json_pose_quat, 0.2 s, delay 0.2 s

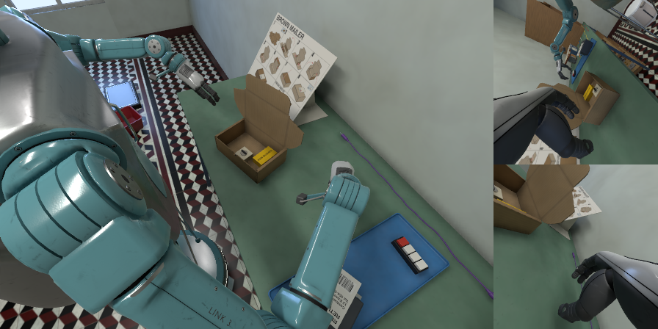R 522 -310 907, 27 -6 -96, 81 55 19, 54, tips 15 13 124, 21 81 125, 4 81 125. L 436 211 947, 42 -15 -90, -8 98 -20, 55, tips 15 -12 124, 21 -82 125, 4 -82 125. Base. Camera 121 -430 1467, 36 49 -79, 78 -62 -2
{"right": {"position": [0.522, -0.310, 0.907], "rotation": [0.133, 0.472, 0.870, 0.039], "gripper": 0.054, "thumb": [0.015, 0.013, 0.124], "index": [0.021, 0.081, 0.125], "middle": [0.004, 0.081, 0.125]}, "left": {"position": [0.436, 0.211, 0.947], "rotation": [0.210, -0.060, 0.972, -0.092], "gripper": 0.055, "thumb": [0.015, -0.012, 0.124], "index": [0.021, -0.082, 0.125], "middle": [0.004, -0.082, 0.125]}, "base": [0.000, 0.000, 0.000]}

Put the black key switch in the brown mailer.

{"right": {"position": [0.537, -0.391, 0.907], "rotation": [0.130, 0.601, 0.789, 0.009], "thumb": [0.015, 0.012, 0.124], "middle": [0.004, 0.082, 0.125]}}
